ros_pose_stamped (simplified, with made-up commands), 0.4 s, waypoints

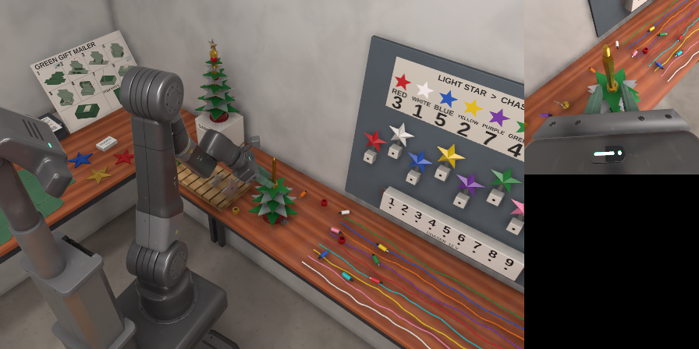R 484 -68 174, 46 -52 -72, -74 -67 1, 33. Base. Camera -365 -581 1112, 62 39 -68, 53 -85 0
pose: {position: {x: 0.4838, y: -0.0681, z: 0.1737}, orientation: {x: 0.848, y: -0.376, z: 0.340, w: 0.156}}
gripper: {position: 0.0333}
base: {forward: 0.0000, left: 0.0000, turn_left: 0.000}

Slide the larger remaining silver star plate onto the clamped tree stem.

pose: {position: {x: 0.4832, y: 0.0092, z: 0.1659}, orientation: {x: 0.942, y: -0.252, z: 0.195, w: 0.101}}
gripper: {position: 0.0203}
base: {forward: 0.0001, left: 0.0001, turn_left: 0.000}
